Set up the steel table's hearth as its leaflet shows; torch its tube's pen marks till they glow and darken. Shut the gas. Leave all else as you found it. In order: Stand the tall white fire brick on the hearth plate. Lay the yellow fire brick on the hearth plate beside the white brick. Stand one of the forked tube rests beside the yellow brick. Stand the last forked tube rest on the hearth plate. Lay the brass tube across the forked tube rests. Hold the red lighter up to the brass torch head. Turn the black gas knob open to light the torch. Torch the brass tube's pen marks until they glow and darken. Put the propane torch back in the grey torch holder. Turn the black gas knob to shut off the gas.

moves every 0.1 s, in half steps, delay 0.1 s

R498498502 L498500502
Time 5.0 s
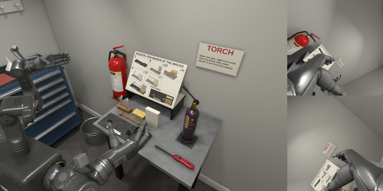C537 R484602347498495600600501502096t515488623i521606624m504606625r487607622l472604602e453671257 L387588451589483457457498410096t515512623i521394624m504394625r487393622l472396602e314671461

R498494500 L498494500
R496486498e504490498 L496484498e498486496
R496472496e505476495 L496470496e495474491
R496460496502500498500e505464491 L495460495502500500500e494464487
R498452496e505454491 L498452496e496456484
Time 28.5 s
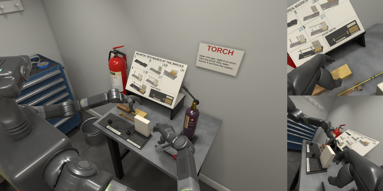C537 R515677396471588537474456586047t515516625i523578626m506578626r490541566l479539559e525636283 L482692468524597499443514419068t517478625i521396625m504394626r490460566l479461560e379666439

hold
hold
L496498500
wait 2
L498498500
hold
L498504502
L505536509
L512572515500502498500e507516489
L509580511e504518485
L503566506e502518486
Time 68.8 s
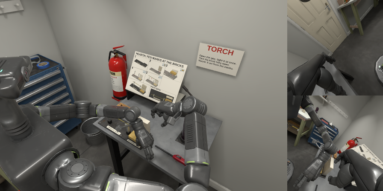C537 R514642391478596515433474570029t515516624i515577625m506544574r490540566l479539559e531627298 L496697387500600500440500580096t515509624i523398625m506397625r490460566l479461559e410656428

L504500498500500500500 B507465511
B508458514
B509453515
B510449517
B511446517
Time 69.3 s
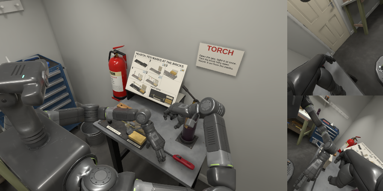C537 R531642388477596514430474567029t515516624i515577625m506544574r490540566l479539559e551627296 L512697383501600500436500577096t515509624i523398625m506397625r490460566l479461559e424656420

B511445518
B511445518
B511447518
B510450516
B509454515
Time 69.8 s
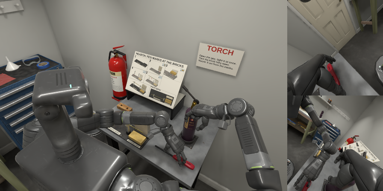C537 R555642384476596512426474562029t515516624i515577625m506544574r490540566l479539559e582627294 L537698378500600500431500572096t515509624i523398625m506397625r490460566l479461559e446656410

B508460513
B506468510
B505476507
B503485505
B501493503
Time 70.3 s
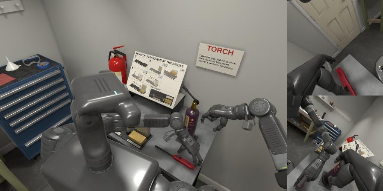C537 R572642383476596511423474559029t515516624i515577625m506544574r490540566l479539559e602627294 L554698376500600500428500569096t515509624i523398625m506397625r490460566l479461559e461656404

hold
hold
hold
hold
hold
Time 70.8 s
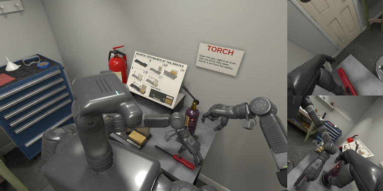C537 R572642383476596511423474558029t515516624i515577625m506544574r490540566l479539559e604627294 L555697376501600500428501569096t515509624i523398625m506397625r490460566l479461559e463656403

hold
hold
hold
hold
L494520503e498500502
